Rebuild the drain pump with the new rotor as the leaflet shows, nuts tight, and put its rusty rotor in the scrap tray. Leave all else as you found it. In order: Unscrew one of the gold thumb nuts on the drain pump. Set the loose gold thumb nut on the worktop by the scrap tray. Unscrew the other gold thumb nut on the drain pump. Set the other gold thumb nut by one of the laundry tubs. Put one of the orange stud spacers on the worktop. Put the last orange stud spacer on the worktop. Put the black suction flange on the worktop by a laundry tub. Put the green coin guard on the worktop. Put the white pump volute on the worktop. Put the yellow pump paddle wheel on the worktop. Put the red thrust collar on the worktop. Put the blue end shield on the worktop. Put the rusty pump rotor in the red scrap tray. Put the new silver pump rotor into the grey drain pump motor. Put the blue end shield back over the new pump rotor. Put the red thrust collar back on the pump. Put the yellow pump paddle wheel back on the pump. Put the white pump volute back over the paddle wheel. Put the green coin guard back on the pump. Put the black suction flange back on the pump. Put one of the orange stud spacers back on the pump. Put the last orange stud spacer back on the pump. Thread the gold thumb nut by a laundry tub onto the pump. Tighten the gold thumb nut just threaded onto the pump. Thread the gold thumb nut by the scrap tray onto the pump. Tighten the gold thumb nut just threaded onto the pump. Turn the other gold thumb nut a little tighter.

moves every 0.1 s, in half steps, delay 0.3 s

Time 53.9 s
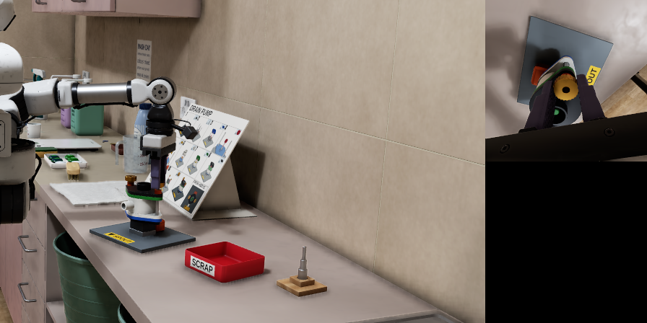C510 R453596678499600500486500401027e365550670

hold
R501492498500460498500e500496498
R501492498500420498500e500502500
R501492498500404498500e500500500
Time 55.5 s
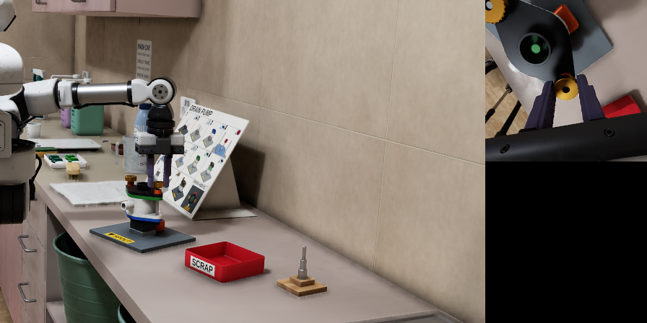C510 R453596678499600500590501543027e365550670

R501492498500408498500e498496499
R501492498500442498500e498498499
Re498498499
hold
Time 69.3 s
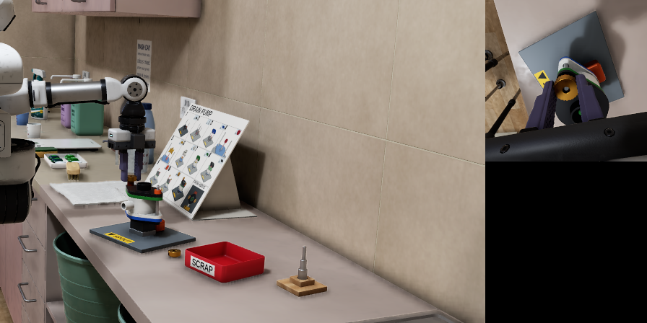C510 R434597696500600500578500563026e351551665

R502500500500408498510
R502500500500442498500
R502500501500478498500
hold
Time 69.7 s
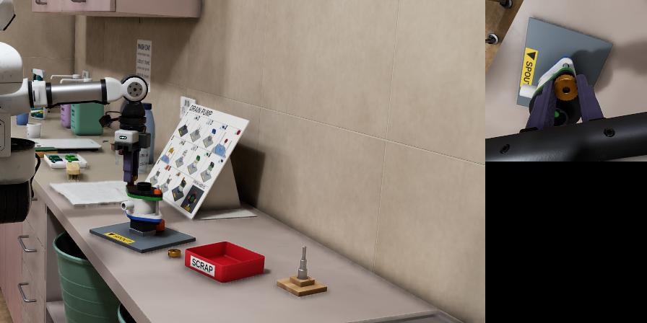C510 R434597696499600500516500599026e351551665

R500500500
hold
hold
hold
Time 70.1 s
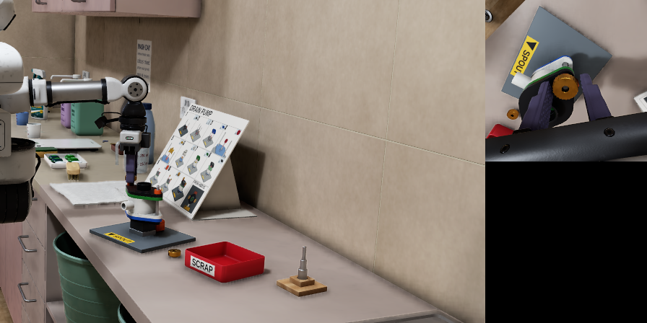C510 R434597696500600500498500600036e351549665

R500500500500546500500
R500500500500592500500e500538516
R500500500500608500500
R500500500502608501500
R500500500502610501500
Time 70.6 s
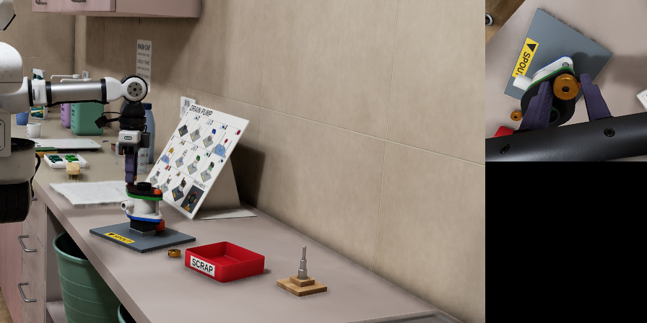C510 R434597696500600500511500599036e350550665

R500500500500610500500e501516506
R500502500500610500500e500504502
R500500500502610500500e500504502
R500500500502608500500e500496498
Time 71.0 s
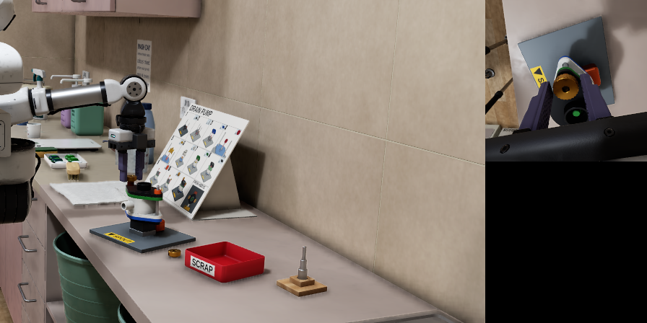C510 R434597696500600500580500560036e351558669

R500500500500608500500
R500500500500610502500e500500500
R500500500502610500500e500496498
R500500500502610500500e500500500
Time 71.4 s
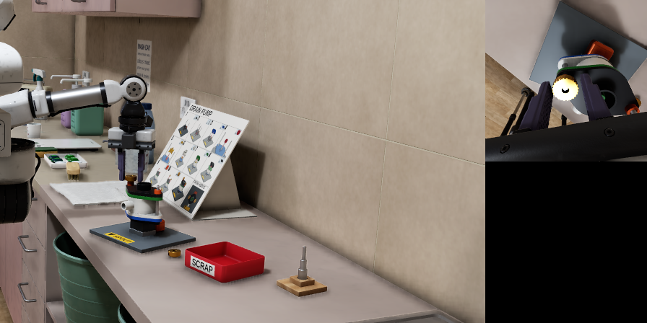C510 R434597696500600500598500482036e351559669

R500500500500610500500e500494498
R500500500500610500500
R500500500502608500500e500502500
R500500500502608500500e500496498
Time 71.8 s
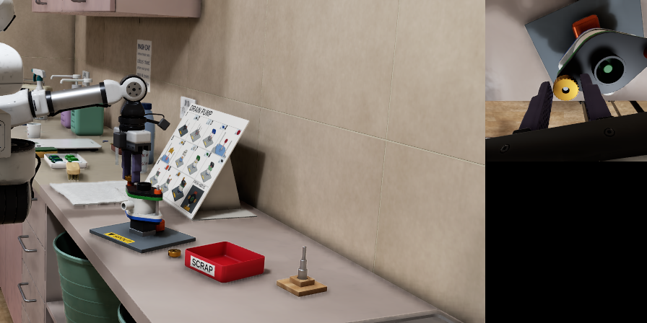C510 R434597696500600500553500415036e351559669

R500498500500610502500e502500501
R500500500500610502500e502496500
R500502500500610500500
R500500500502610500500e500500500
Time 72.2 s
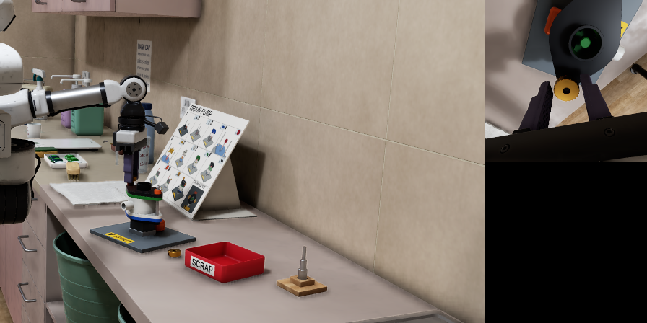C510 R434597696501600500475500403036e351559669

R500500500502610500500e500494498
R500500500500608502500e500498500
R500500500500608502500e500496498
R500500500500610500500
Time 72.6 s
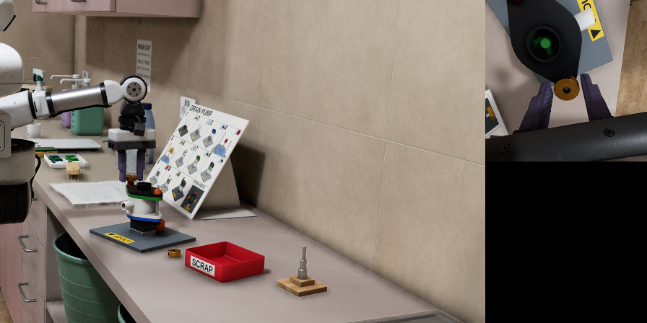C510 R434597696500600500412500453036e351560669

R500500500500610500500e498502500
R500500500502610500500e500494498
R500500500502602500464
R500500500500570500500
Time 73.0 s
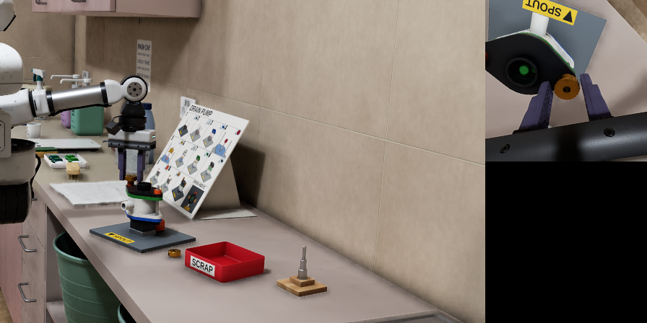C510 R434597696500600500405500533036e351560669

R500500502500534500500
R500500500500512502500
hold
R500500500500500500500
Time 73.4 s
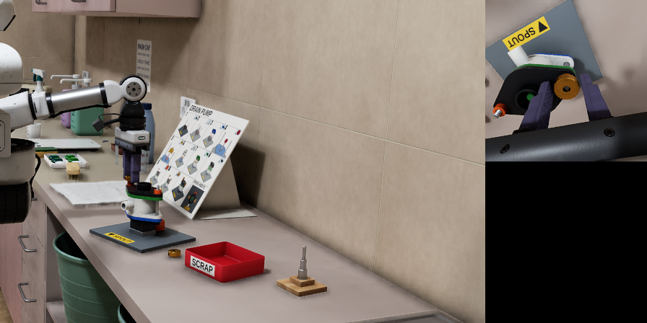C510 R434597696501600500449500586036e351561670

hold
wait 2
R500500500500454500500
R500500500500408500500e495468487
R500500500500392500500
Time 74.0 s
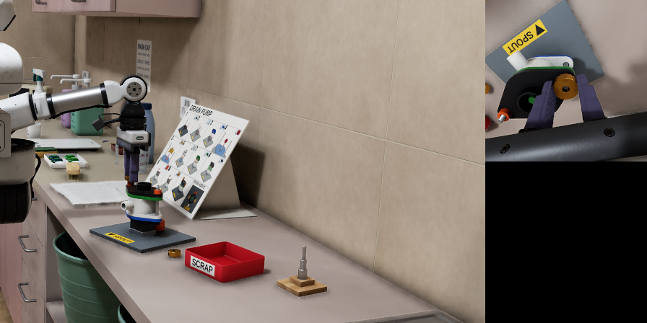C510 R434597696500600500454500589027e351562670

R500500500500390500500
R500500500500390498500
R502500500500390498500
R502500500498390499500e500486494
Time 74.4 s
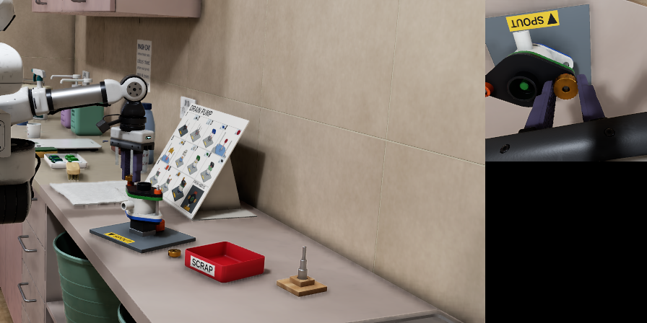C510 R434597696500600500415500552027e351556668

R502500500498390499500e499492496
R502500500500390498500e499506502
R502500500500390498500
R502500500500390498500e499508502
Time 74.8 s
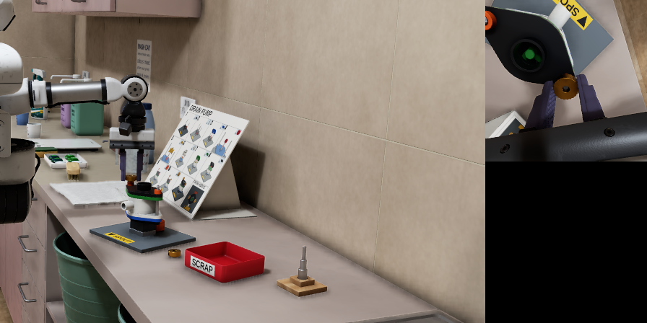C510 R434597696499600500404499472027e351551665

R502500500500388498500
R502500500500390498500e498502500
R502500500500390498500e499504502
R504500501500390498500e499508502
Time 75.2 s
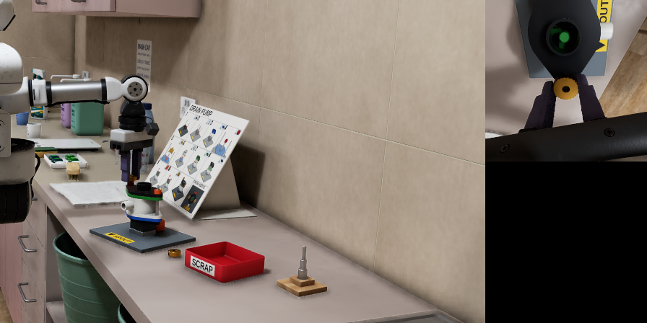C510 R434597696499600500455500411027e351551665

R502500501500390498500e500502500
R502500501500390498500e499506502
R502500501500388498500e499504502
R502500501500388498500e500496498
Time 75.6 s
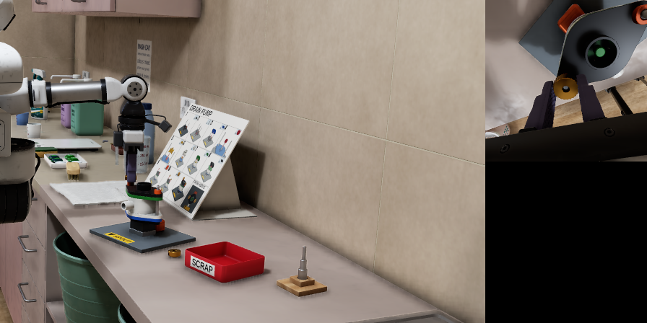C510 R434597696499600500536500407027e351551665

R502500501500390498500e500500500
R502500501500390498500e498502500
R502500501500390498500e499506502
R502500501500390498500e500502500
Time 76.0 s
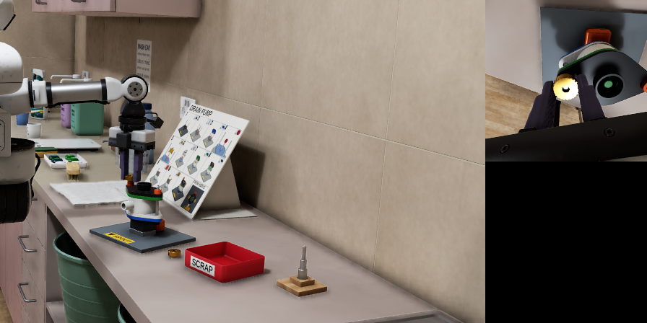C510 R434597696499600500593501464027e351550665

R500500502500390498500e496508501
R500498502501388498500
R500498502501388498500e496502499
R500498502501390498500e498504500
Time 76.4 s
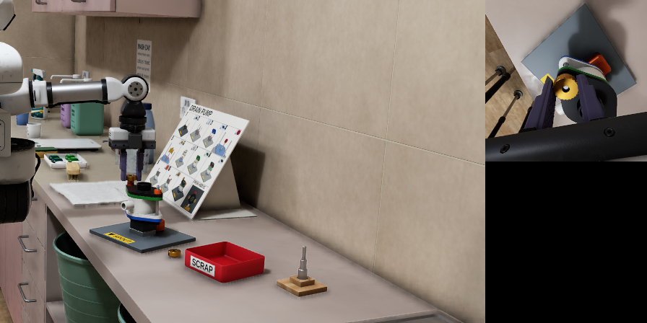C510 R434597696499600500590501544027e351550665

R500500502500398498510e498498499
R500500500500436498509
R500500500502476500500
hold
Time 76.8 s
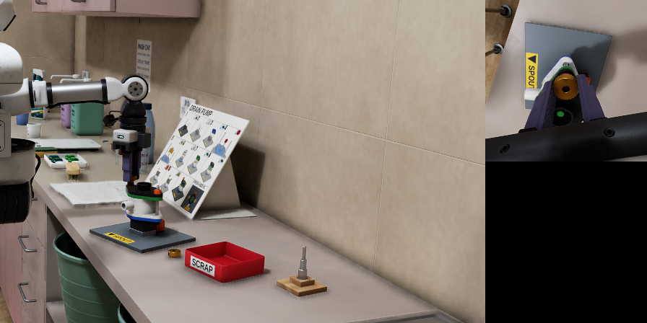C510 R434597696499600500528500596027e351551665

hold
hold
hold
hold
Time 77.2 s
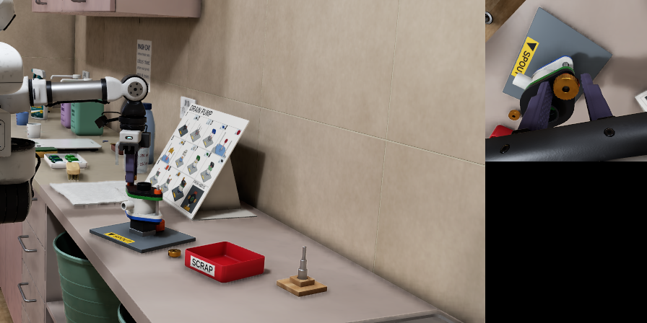C510 R434597696500600500500500600036e351549665

R500500500500546500500
R500500500500592500500e500538516
R500500500500608500500
R500500500500608500500
R500500500500608502500
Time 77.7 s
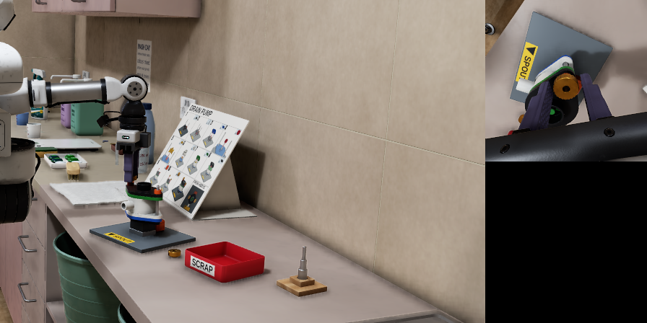C510 R434597696500600500523500597036e351550665

R500500500502610501500e503506503
R500500502502610500500
R500500500500608500500e501510504
R500500500500608500500e500496498
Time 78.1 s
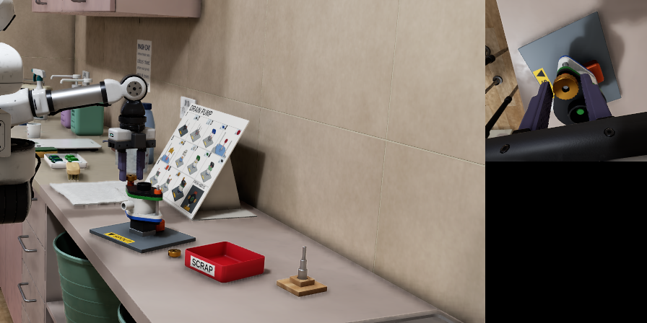C510 R434597696500600500587500550036e351558669

R500500500500610500500
R500500500502610500500e499490496
R500500500502610500500
R500498500502610501500e500506502
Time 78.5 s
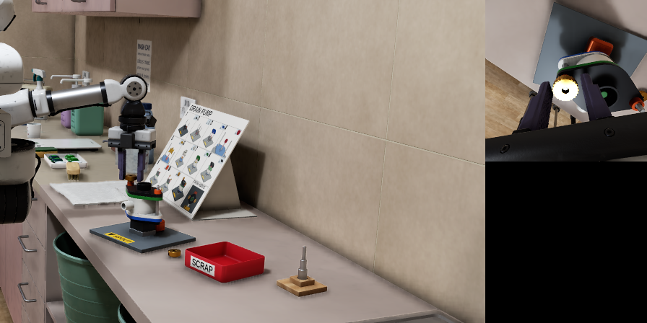C510 R434597696500600500596500471036e351559669

R500502500500608502500e500498500
R500500500500608500500
R500498500500610500500e497494497
R500500500500610500500
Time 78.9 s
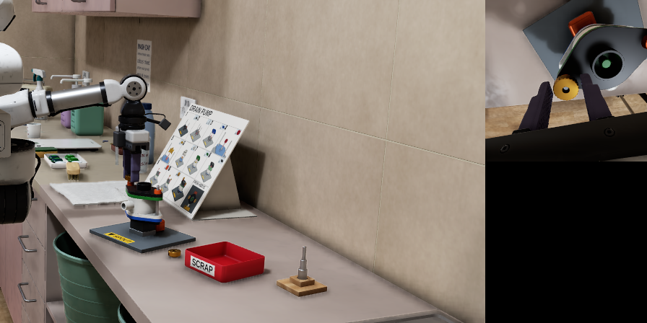C510 R434597696500600500543500410036e351560669

R500500500500608500500e500504502
R500502500500608500500e500494498
R500500500502610501500
R500498500502610500500e500496498
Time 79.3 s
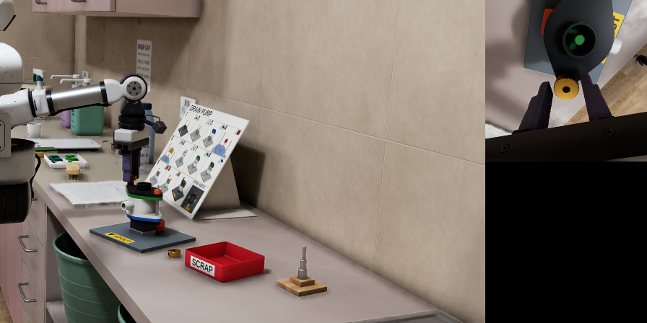C510 R434597696500600500464500407036e351559669

R500500500500610500500e500496498
R500500500500608500500e500504502
R500500500502608500500e500500500
R500500500502610500500
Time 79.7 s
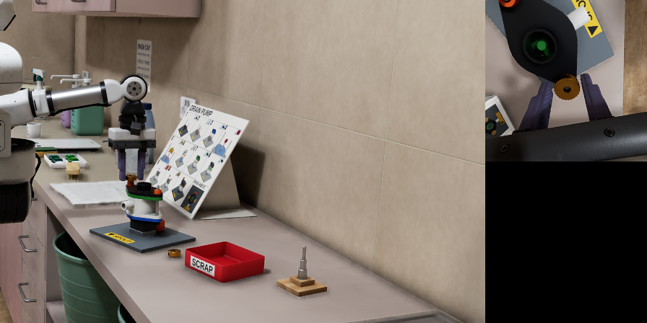C510 R434597696500600500407500463036e351559669

R500500500500610502500e502502501
R500500500500610502500e501492498
R500500500502602500464
R500500500502570500500
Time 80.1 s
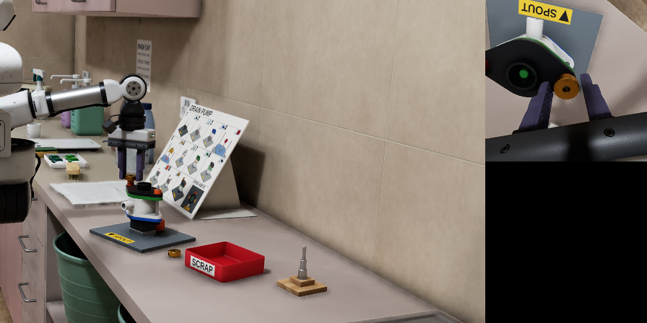C510 R434597696501600500410501543036e351560669

R500502500500534500500
R500500500500512500500
hold
hold
